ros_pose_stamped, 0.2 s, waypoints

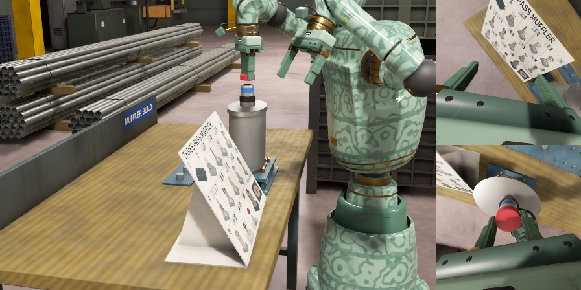R 492 118 343, 0 1 -100, 13 -99 -1, 45. L 442 449 388, 50 16 -85, 30 -95 0, 110. Base. Camera 852 1767 602, -15 -95 -28, -99 16 -1
right_pose: {position: {x: 0.4924, y: 0.1182, z: 0.3430}, orientation: {x: -0.998, y: -0.065, z: -0.001, w: 0.003}}
right_gripper: {position: 0.0450}
left_pose: {position: {x: 0.4423, y: 0.4487, z: 0.3882}, orientation: {x: -0.951, y: -0.147, z: -0.268, w: 0.042}}
left_gripper: {position: 0.1100}
base: {forward: 0.0000, left: 0.0000, turn_left: 0.000}

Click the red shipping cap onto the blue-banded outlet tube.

right_pose: {position: {x: 0.4928, y: 0.1178, z: 0.3417}, orientation: {x: -0.998, y: -0.065, z: 0.000, w: 0.003}}
right_gripper: {position: 0.0398}
left_pose: {position: {x: 0.4424, y: 0.4486, z: 0.3882}, orientation: {x: -0.951, y: -0.147, z: -0.268, w: 0.043}}
base: {forward: 0.0000, left: 0.0001, turn_left: 0.000}
